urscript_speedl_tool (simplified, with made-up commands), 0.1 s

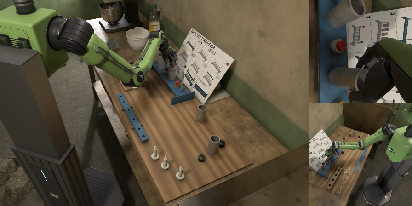R 104 814 1229, 33 87 -36, 36 24 90, 45, tips 16 15 124, 24 76 126, 6 75 125, -10 40 66. Base. Camera 969, 0 66 75, 100 0 0

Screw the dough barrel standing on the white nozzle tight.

speedl(in_tool([0.000, 0.000, 0.000, 0.03, -0.03, -0.03]), a=5)
rq_move(141)
set_thumb([-0.005, 0.012, 0.000])
set_index([0.000, 0.000, 0.000])
set_middle([0.000, 0.000, 0.000])
set_ring([0.000, 0.000, 0.000])
set_base([0.000, 0.000, 0.00])
